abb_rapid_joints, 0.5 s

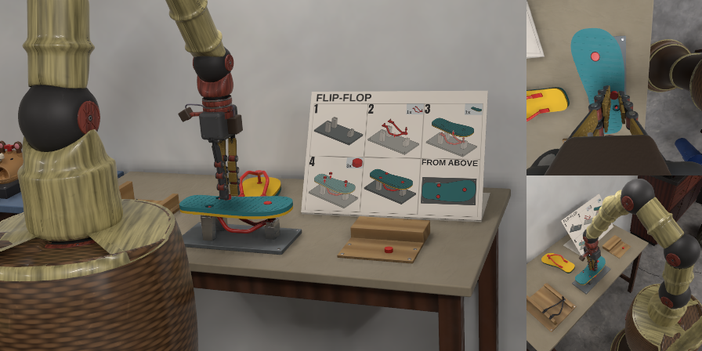R joints 22 12 39 98 -1 31 86, 491 -190 130, -1 -1 -100, -95 31 0, 15. Torso joints 267. Camera -1309 -463 723, 95 10 -30, 8 -99 -8
MoveAbsJ [22.3,12.2,39.2,97.9,-0.8,30.7,86.2], vmax, fine, tool0;
g_MoveTo 15.4;
Set_torso [266.5];

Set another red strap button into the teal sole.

MoveAbsJ [17.8,11.7,39.4,98.5,-0.5,30.4,89.9], vmax, fine, tool0;
g_MoveTo 8.4;
